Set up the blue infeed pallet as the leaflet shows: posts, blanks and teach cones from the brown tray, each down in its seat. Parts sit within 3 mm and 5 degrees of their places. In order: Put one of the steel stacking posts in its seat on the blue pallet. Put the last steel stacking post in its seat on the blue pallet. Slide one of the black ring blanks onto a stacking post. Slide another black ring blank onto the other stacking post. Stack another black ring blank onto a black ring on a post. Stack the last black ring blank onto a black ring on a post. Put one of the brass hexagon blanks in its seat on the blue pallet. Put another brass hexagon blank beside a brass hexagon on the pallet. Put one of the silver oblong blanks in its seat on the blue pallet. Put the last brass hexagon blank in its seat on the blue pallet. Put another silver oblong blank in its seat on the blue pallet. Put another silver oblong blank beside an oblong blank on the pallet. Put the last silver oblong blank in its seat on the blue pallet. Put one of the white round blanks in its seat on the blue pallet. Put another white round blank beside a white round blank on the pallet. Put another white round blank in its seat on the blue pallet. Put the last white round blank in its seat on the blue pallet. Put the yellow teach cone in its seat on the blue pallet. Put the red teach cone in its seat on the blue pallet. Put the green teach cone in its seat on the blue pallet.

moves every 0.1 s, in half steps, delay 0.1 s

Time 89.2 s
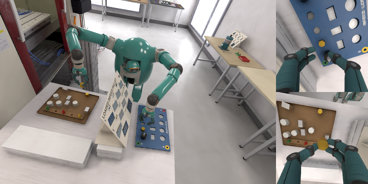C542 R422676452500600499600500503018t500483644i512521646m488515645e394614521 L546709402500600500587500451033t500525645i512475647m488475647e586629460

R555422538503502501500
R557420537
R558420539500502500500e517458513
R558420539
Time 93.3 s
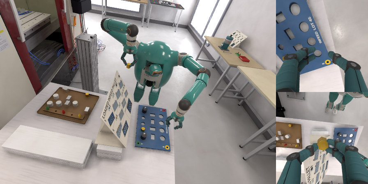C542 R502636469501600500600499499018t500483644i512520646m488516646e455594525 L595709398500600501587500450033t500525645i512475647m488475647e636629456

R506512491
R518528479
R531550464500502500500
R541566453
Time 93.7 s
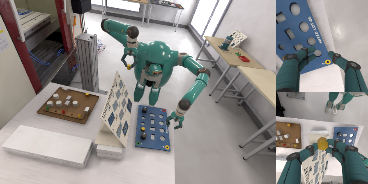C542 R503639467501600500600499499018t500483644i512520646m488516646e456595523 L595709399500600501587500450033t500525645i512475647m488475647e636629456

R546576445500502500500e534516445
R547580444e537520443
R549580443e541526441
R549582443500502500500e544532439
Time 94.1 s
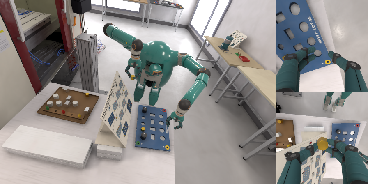C542 R513655455500600501600500497018t500483644i512520646m488516646e463599511 L595709398500600500587500450033t500525645i512475647m488475647e636629457

R549578443e547532444
R549582443498502501500
R549578443497502499500
R549582443
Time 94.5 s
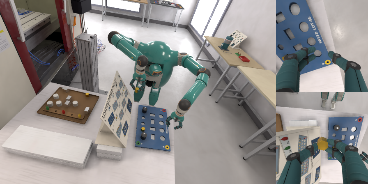C542 R523673443500600501600500496018t500483644i512520646m488516646e473606498 L595709398500600501587500450033t500525645i512475647m488475647e636629456

R548582441500502500500
R548580441498502501500e568554454
R551580442497502499500e574556460
R549582443497502499500e577566465
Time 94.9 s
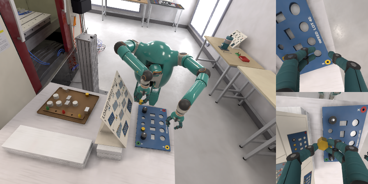C542 R534691430500600501600500495018t500483644i512520646m488516646e487619487 L595709398500600501587500450033t500525645i512475647m488475647e636629456

R542586447e574574472
R536594456e569580478
R524600471e552578486
R514596484e533568493
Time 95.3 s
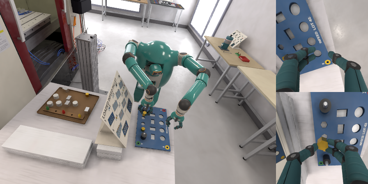C542 R543710420500600501600500494018t500483644i512520646m488516646e503635480 L595710398500600501587500450033t500525645i512475647m488475647e636629456

R503574493e519550497
R499550498e509534499
R499520498e503512501
Re502504499
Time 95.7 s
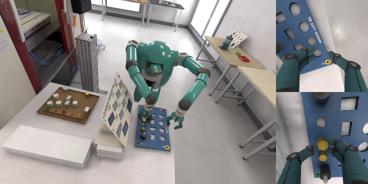C542 R545727417500600500600500494018t500483644i512520646m488516646e509647479 L595709398500600500587500450033t500525645i512475647m488475647e636629457

hold
R500498500500502500500
Rt500512496i500485494
hold
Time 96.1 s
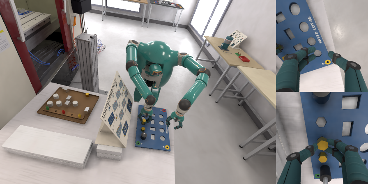C542 R545728418500600500600500493018t500483644i512520646m488516646e509647479 L595709398500600501587500450033t500525645i512475647m488475647e636629457

hold
R499500498499506498500
R498502497499514498500
R496502498499516498500
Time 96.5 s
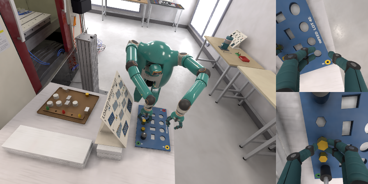C542 R545728417500600500600500491018t500482645i512520646m488515646e508647479 L595709398500600501587500450033t500525645i512475647m488475647e636629456

R499504498500516496500
R499508498
R499512498
R500516500
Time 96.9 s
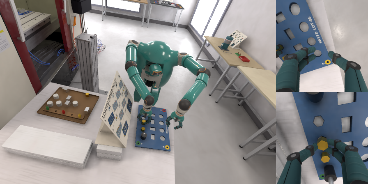C542 R544729417503600499598497481018t500482645i512520646m488515646e507648479 L595709398500600501587500450033t500525645i512475647m488475647e636629456

R500518500
R500512500
hold
hold
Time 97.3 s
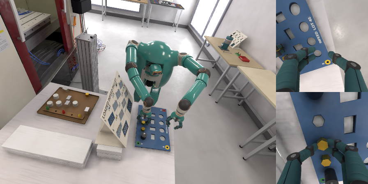C542 R544732417503600500598497481018t500482645i512520646m488515646e508651479 L595709398500600501587500450033t500525645i512475647m488475647e636629456

hold
Rt500506498i500493498m500498500 L496498509
R500498500t500499500i500499500m500499500 L494496520
Rt500498500i500501500m500501500 L487492536500502500500
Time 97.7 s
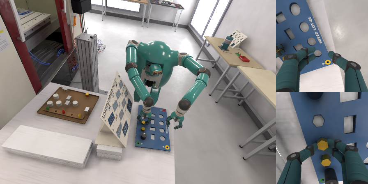C542 R544732417503600500598497481018t500482645i512520646m488515646e508650479 L595709399500600501587500450033t500525645i512475647m488475647e636628457

R500496500t500497500i500503500m500503500 L481490552500504500500
R500484500t500497500i500504500m500504500 L475486565500506500500
R501466502t500497500i500504500m500505500 L475484573
R499440503499500503500t500496500i500502500m500505500 L474484575500504500500
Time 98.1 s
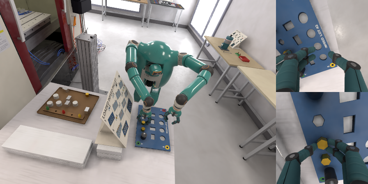C542 R544731417503600499598497481024t500479645i512523646m488518646e508649479 L591707410500600500585500448033t500525645i512475647m488475647e640623459

R498418504t500496500i500501500m500506500e488438500 L474486575500504500500
R495406518502500503500t500496500i500501500m500506500 L473486576502506499500
R486410537502500503500t500497500 L473484576503506501500
R477424557501498502500i500501500 L472484575501504502500
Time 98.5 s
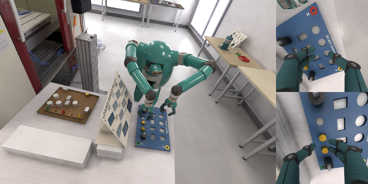C542 R544714418501600499598499481033t500474645i512525646m488524646e504637480 L586704426500600500584500445033t500525645i512475647m488475647e643616462

R468436572500496500500i500501500 L473484574500504500500
R465446584502496499500e422428533 L474486575502504499500
R463450587503496501500 L473486576502506499500e489472509
R463454587503496501500 L473486576e482472509
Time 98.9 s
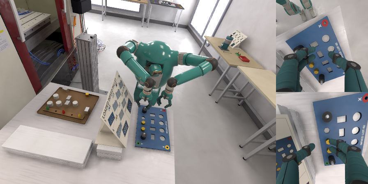C542 R538700433500600499599500483037t500473645i512526646m488527646e488621486 L580701442500600500582500442033t500525645i512475647m488475647e643611464

R465450586502496499500 L473484574500504500500e483470511
R466452588502494499500 L474486575501506502500
R465454586503494501500 L473486576503506501500
R466452585503496501500 L473484576502504499500
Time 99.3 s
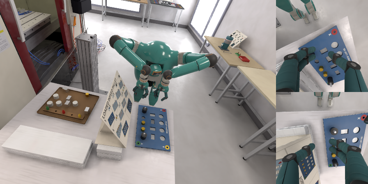C542 R530688454500600499599500488037t500473645i512526646m488527646e470607499 L573697461500600500579500439033t500525645i512475647m488475647e638603467

R466452585503496501500 L474486575500504500500
R465452584503496501500e452466563 L477486569500504500500
R468456577503496501500 L478488559502504499500
R477468557 L485492543
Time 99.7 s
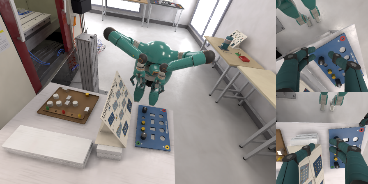C542 R523679470500600499600500490037t500473645i512526646m488527646e462602509 L568695474500600499577500437033t500525645i512475647m488475647e632600468

R485482536500498500500 L492496524501502502500
R494490516 L496498509
hold
hold
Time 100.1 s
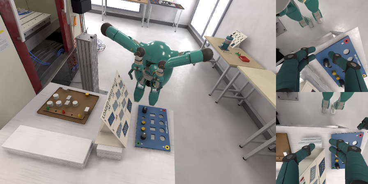C542 R520674479500600499600500492037t500473645i512526646m488527646e456599517 L566693481500600500576500436033t500525645i512475647m488475647e629598469

hold
L500500500
B501497499
B502493496
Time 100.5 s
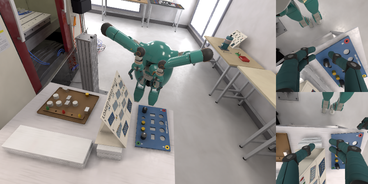C542 R519673479500600499600500492037t500473645i512526646m488527646e456599517 L566693481499600500576500435033t500525645i512475647m488475647e629598469

B503487494
B503482491
B504478489
B506474487
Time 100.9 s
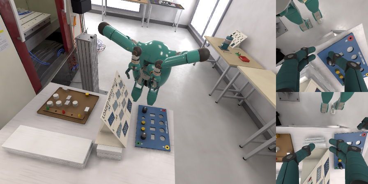C542 R512674480500600499599500490037t500473645i512526646m488527646e451599519 L558693481499600500575500434033t500525645i512475647m488475647e623598468

B507470485
B507467484
B507466483
B507464482
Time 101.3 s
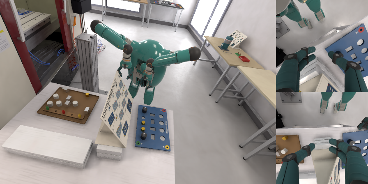C542 R495674482500600499599500485037t500473645i512526646m488527646e437599524 L541694482500600500572500431033t500525645i512475647m488475647e606598466

B507463481
B508463481
B508463482
B507465483
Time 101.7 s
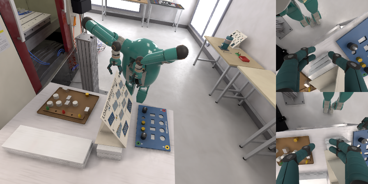C542 R474673487500600499598500480037t500473645i512526646m488527646e419599532 L520693484500600500568500427033t500525645i512475647m488475647e584598464

B507468484
B506470485
B506474487
B505478488
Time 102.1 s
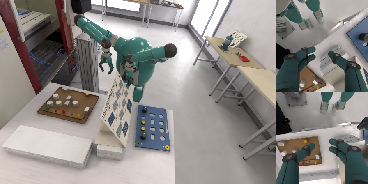C542 R457674492500600499597500475037t500473645i512526646m488527646e403599540 L503693487500600500564500423033t500525645i512475647m488475647e565598464

B504482491
B503487494
R503500501 B502492496
hold
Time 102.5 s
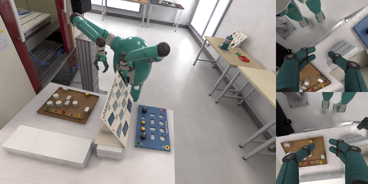C542 R448674495500600499596500473037t500473645i512526646m488527646e394599544 L493693488500600500562500422033t500525645i512475647m488475647e554598464

hold
R499500498 L500500500
R487508494 L485504498
R469518484500498500500 L465508496500502500500
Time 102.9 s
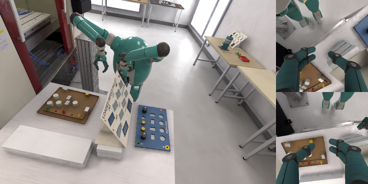C542 R447674495499600499596500473037t500473645i512526646m488527646e393600545 L493693488499600500562500422033t500525645i512475647m488475647e553598464

R446530470500496500500 L434514492500504500500
R425540460500496500500 L410518488500506500500
R415548455500496500500 L398522489500506500500
R412550454500494500500e477534505 L395522488500506500500
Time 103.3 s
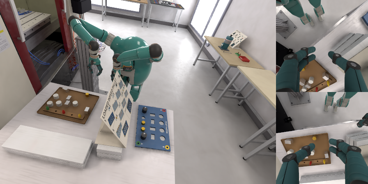C542 R434681488500600500597500475037t500473645i512526646m488527646e389605545 L478697486500600500560500420033t500525645i512475647m488475647e541602463

R412550454500494500500e485532498 L395522488498506501500
R412550454500494500500e487532494 L394522486499506503500
R413550453 L394522486499506503500
R412552451498496501500 L394524486501506502500
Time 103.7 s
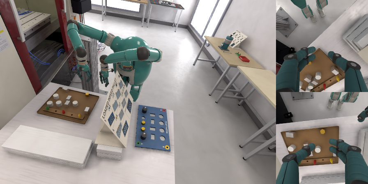C542 R412694477500600501598500479037t500473645i512526646m488527646e385615544 L452702483500600501556500417033t500525645i512475647m488475647e518614467

R411548452498494501500 L393520487498506501500
R412550454498494501500 L395524488498506501500
R421554458498496501500 L403532488499506503500
R430558461498496501500e506542468 L412540487499506503500
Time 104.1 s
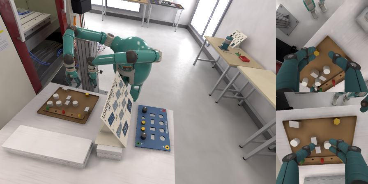C542 R393705468500600501599500483037t500473645i512526646m488527646e384625539 L430708480501600501552501414033t500525645i512475647m488475647e501628477

R447574469e509544469 L434560490
R467588481498498501500e506552472 L461580494
R486582492e503546479 L482578497
R496556498 L493554497
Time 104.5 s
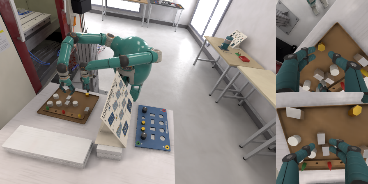C542 R385720463500600501599500485037t500473645i512526646m488527646e385633534 L420721479501600501550501414033t500525645i512475647m488475647e492642486

R502526499 L499526498
R502508499 L500510500498502501500
hold
hold
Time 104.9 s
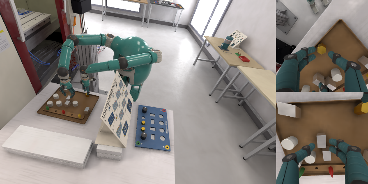C542 R385726463500600500599500485037t500473645i512526646m488527646e385637532 L420726479500600500550500413033t500525645i512475647m488475647e491647487

R500502500
hold
hold
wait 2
R500512500 L500514500
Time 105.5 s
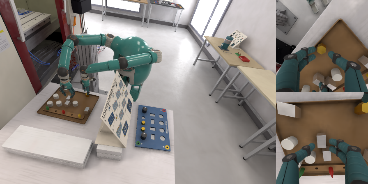C542 R385726463500600500599500485037t500473645i512526646m488527646e385637532 L420726479500600500550500413033t500525645i512475647m488475647e491647487

R498524501t500504500i500496500m500497500 L500526500t500496500i500504500m500504500
R498532501502498499500t500510500i500490500m500490500 L498532501500502500500t500495500i500505500m500505500
R499528498t500504499i500497500m500498500 L498528501t500495500i500505500m500505500
R500518500t500502500i500498500m500499500 L501518502t500495500i500505500m500505500
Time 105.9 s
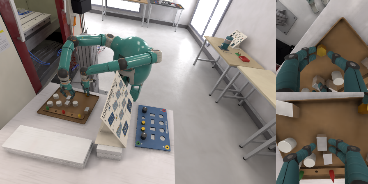C542 R385730463500600500599500485030t500476645i512523646m488524646e386640531 L419730479500600500549500413027t500522645i512478647m488478647e490650488

Rt500503500i500498500m500499500 Lt500499500i500505500m500505500
Rt500509498i500493499m500493499 L500502500t500497499i500503499m500502499
Rt500514495i500489497m500489497 Lt500492497i500507498m500506498
Rt500515494i500488496m500489497 Lt500485494i500510496m500509496
